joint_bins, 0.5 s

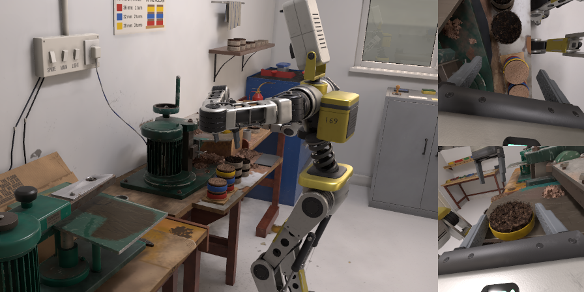R joints 37 24 -26 71 119 -92 97, 456 -75 961, -26 96 -10, 96 26 0, 84. L joints 83 59 -80 129 98 -83 -34, 322 151 977, -7 -25 -97, -97 25 0, 100. Torso joints 417. Base. Camera -474 1751 1518, 44 -85 -30, -88 -47 5

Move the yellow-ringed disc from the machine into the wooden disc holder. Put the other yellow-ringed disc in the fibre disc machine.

131 114 136 105 128 149 119 196 128 128 128 128 128 128 128 233 128 128 128 128
